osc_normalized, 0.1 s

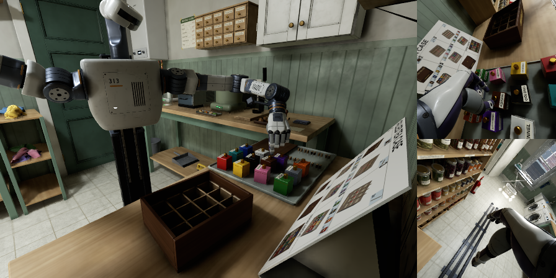R 444 -392 355, 0 0 -100, 42 -91 0, 96, tips 15 -12 123, 21 106 124, 4 106 125, -13 107 122, -28 104 102. L 501 421 99, 0 0 -100, -74 67 0, 11, tips 15 -28 124, 15 -65 126, 6 -43 74, -10 -40 66, -21 -39 60. Base. Camera 970 -127 376, -82 48 -32, 51 86 -1

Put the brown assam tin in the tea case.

[0.000, 0.000, 0.000, 0.000, 0.000, 0.000, -1.00, 0.000, 0.000, 0.000, 0.000, 0.000, 0.000, 0.000, 0.000, 0.000, 0.000, 0.000, 0.000, 0.000, 0.000, 0.000, 0.001, 0.001, -0.008, 0.000, 0.000, 0.000, 0.77, 0.000, 0.000, 0.000, 0.000, 0.000, 0.000, 0.000, 0.000, 0.000, 0.000, 0.000, 0.000, 0.000, 0.000, 0.000, 0.000, 0.000, 0.000]
